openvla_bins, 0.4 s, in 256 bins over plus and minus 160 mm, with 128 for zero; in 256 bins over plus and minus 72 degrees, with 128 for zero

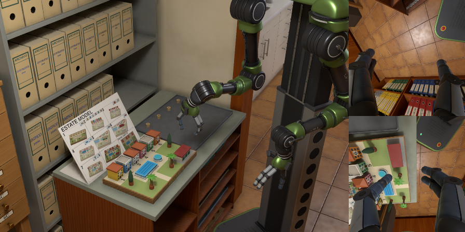R 72 63 2014, -1 86 52, 87 26 -43, 62, tips 0 -40 146, 12 39 147, -12 39 147. L 399 291 1781, -38 88 28, 78 15 60, 126, tips 0 75 145, 12 -74 147, -12 -74 147. Base. Camera 2095, 0 -85 -52

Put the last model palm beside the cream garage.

131 126 130 128 128 128 126 128 128 128 128 128 128 128 128 128 128 128 128 128 128 128 255 128 128 128 128 128 128 128 128 128 128 128 128
